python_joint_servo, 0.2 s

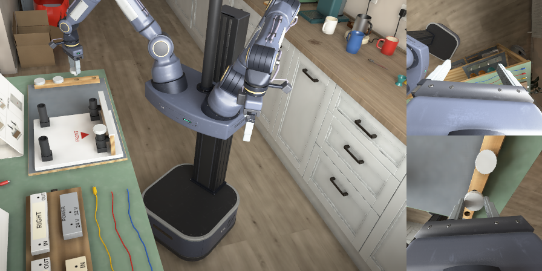R joints 44 24 -24 99 2 41 -56, 238 -585 932, 0 0 -100, -17 -98 0, 45. L joints 20 0 0 89 -19 84 101, 355 415 1196, 0 0 -100, 87 50 0, 110. Torso joints 582. Base. Camera 1200 806 1879, -65 -42 -63, -60 79 9
right.servo_j([0.773, 0.411, -0.426, 1.731, 0.031, 0.710, -0.985])
right.gripper.move(0.045)
left.servo_j([0.348, -0.001, 0.007, 1.556, -0.327, 1.470, 1.765])
left.gripper.move(0.110)
torso.move(0.582)
base.move(0.000, 0.000, 0.000)

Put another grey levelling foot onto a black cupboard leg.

right.servo_j([0.697, 0.278, -0.420, 1.750, -0.068, 0.828, -1.040])
right.gripper.move(0.035)
left.servo_j([0.348, -0.001, 0.007, 1.555, -0.327, 1.471, 1.765])
